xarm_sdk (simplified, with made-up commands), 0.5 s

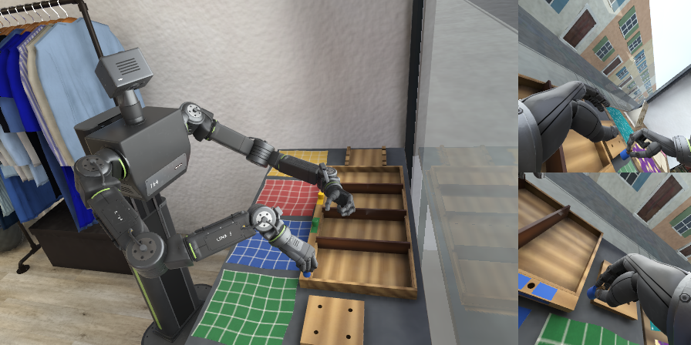R 632 -50 107, -1 9 -100, 100 8 0, 2, tips 13 31 104, 20 45 105, 5 47 105, -8 35 51, -18 34 46. L 651 144 171, 0 -100 0, -100 0 0, 36, tips 13 -15 104, 20 -64 105, 5 -64 105, -8 -34 56, -18 -33 51. Base. Camera 991 -697 844, -50 71 -49, 85 50 -15
right.set_servo_cartesian([631.6, -50.1, 106.6, -179.9, -5.4, 94.5])
right.set_gripper_position(24)
right.move_thumb(13.2, 31.2, 103.8)
right.move_index(20.3, 45.4, 104.9)
right.move_middle(5.3, 46.8, 104.7)
right.move_ring(-8.2, 34.6, 51.2)
right.move_little(-18.0, 34.0, 46.4)
left.set_servo_cartesian([651.1, 143.7, 170.6, -151.3, -89.8, -118.6])
left.set_gripper_position(376)
left.move_thumb(12.6, -15.5, 104.2)
left.move_index(19.7, -63.6, 105.3)
left.move_middle(5.0, -63.8, 104.9)
left.move_ring(-8.3, -33.7, 55.9)
left.move_little(-18.1, -32.7, 50.6)
base.move(0.0, 0.0, 0.0)

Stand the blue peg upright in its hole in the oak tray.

right.set_servo_cartesian([639.1, -31.3, 133.9, -180.2, -24.6, 93.1])
right.set_gripper_position(0)
right.move_thumb(12.8, 33.7, 103.0)
right.move_index(19.5, 44.6, 104.8)
right.move_middle(5.2, 45.2, 104.0)
right.move_ring(-8.2, 34.7, 51.1)
right.move_little(-17.8, 34.0, 46.4)
left.set_servo_cartesian([651.0, 143.6, 170.7, -153.2, -89.8, -116.6])
left.set_gripper_position(375)
left.move_thumb(12.7, -15.3, 104.1)
left.move_index(19.7, -63.4, 105.2)
left.move_middle(5.0, -64.5, 105.1)
left.move_ring(-8.3, -33.8, 56.0)
left.move_little(-18.0, -32.7, 50.7)
base.move(0.1, 0.1, 0.0)
